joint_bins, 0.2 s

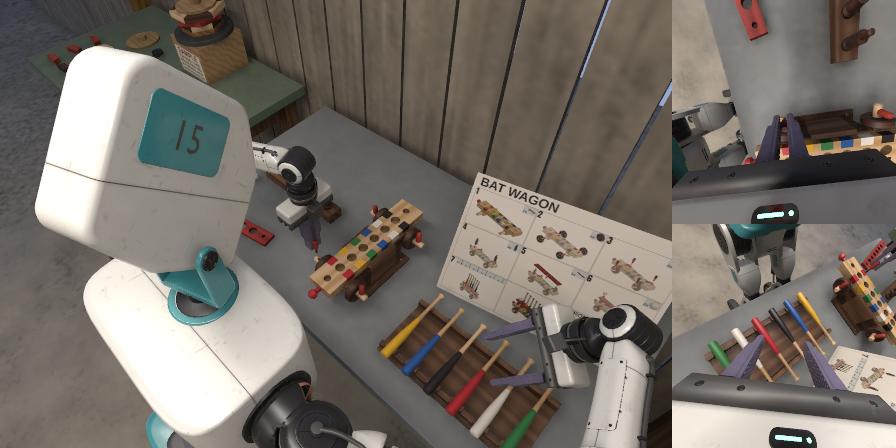R joints 78 68 -75 86 120 -97 62, 414 -319 152, -23 53 -82, 70 68 24, 73. L joints 85 47 -83 119 88 -95 -18, 388 175 120, 0 0 -100, 100 -1 0, 12. Torso joints 327. Base. Camera 2 -402 987, 41 50 -76, 71 -70 -9

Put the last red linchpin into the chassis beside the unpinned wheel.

128 128 128 128 128 128 128 146 128 122 128 131 128 127 137 0 128 128 128 128
